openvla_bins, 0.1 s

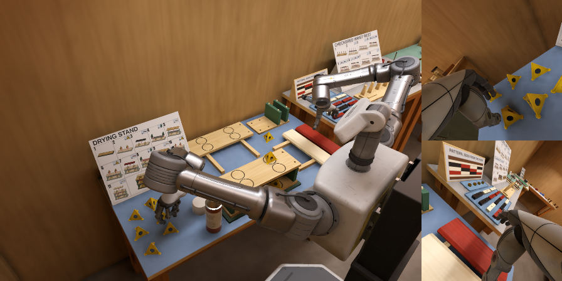R 564 -91 1614, 1 78 62, 74 -42 53, 104, tips 6 -34 118, 25 136 118, 6 136 119, -11 137 114. L -165 297 1238, -5 89 46, 73 -28 62, 40, tips 14 -23 134, 26 -79 136, 7 -79 135, -10 -43 71. Base. Camera 1085, -1 -78 -62

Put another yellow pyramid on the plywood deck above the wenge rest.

128 128 128 128 128 128 255 128 128 128 128 128 128 128 128 128 128 128 128 129 128 128 128 128 128 98 128 128 128 128 128 128 128 128 128 128 128 128 128 128 128
